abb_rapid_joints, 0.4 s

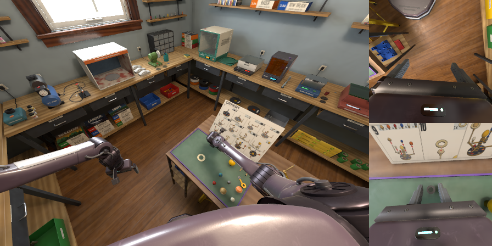R joints 20 25 -30 55 -3 -57 -96, 561 -389 46, 27 -41 -87, -84 -55 0, 39. L joints 76 42 -113 87 -57 -9 135, 458 234 139, 0 0 -100, 0 100 0, 110. Torso joints 925. Base. Camera 132 -21 854, 64 -17 -75, -26 -97 0
T_ROB_R: MoveAbsJ [20.1,24.7,-29.7,55.0,-2.8,-57.0,-95.8], vmax, fine, tool0;
T_ROB_R: g_MoveTo 39.0;
T_ROB_L: MoveAbsJ [75.9,42.3,-113.2,87.4,-56.6,-9.2,134.6], vmax, fine, tool0;
T_ROB_L: g_MoveTo 110.0;
Set_torso [925.4];
Set_base [0.0,0.0,0.0];

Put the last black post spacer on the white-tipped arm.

T_ROB_R: MoveAbsJ [22.1,22.8,-31.8,48.7,-1.5,-53.1,-95.6], vmax, fine, tool0;
T_ROB_L: MoveAbsJ [75.9,42.3,-113.2,87.5,-56.6,-9.2,134.6], vmax, fine, tool0;
Set_base [-0.1,0.0,0.0];
